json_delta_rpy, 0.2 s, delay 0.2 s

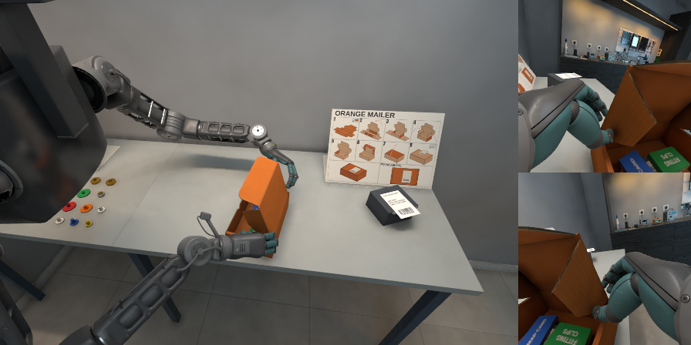R 510 -25 958, 36 66 -66, 93 -29 22, 35, tips 16 22 124, 21 72 126, 4 71 125, -12 72 122. L 579 186 963, -7 -75 -65, -93 28 -23, 25, tips 15 -30 123, 21 -70 125, 4 -69 124, -12 -66 121. Base. Camera 511 -482 1607, -1 75 -66, 100 0 -2

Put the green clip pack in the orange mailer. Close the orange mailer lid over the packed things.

{"right": {"grip": 0.34}, "left": {"grip": 0.27, "thumb": {"thumb_x": -0.3, "thumb_y": 1.4, "thumb_z": 0.3}, "middle": {"middle_x": 0.0, "middle_y": 1.0, "middle_z": -0.2}}}
